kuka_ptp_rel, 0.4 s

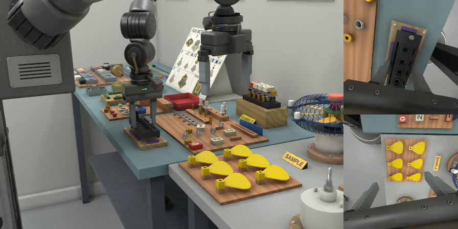R joints 134 47 -130 120 -71 22 -131, 450 -351 1073, 0 0 -100, 95 31 0, 110. L joints 108 -12 -120 120 -53 0 -48, 333 -12 904, 0 0 -100, -100 -7 0, 50. Torso joints 748. Base. Camera 69 -1175 1274, 28 92 -28, 95 -30 -3

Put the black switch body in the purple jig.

R: PTP_REL {A1 -0.10, A2 -0.03, A3 0.00, A4 0.04, A5 0.06, A6 -0.10, A7 0.07}
L: PTP_REL {A1 -2.65, A2 0.02, A3 -0.33, A4 -1.01, A5 -1.28, A6 -1.65, A7 -0.90}
L: GRIP(39.8)
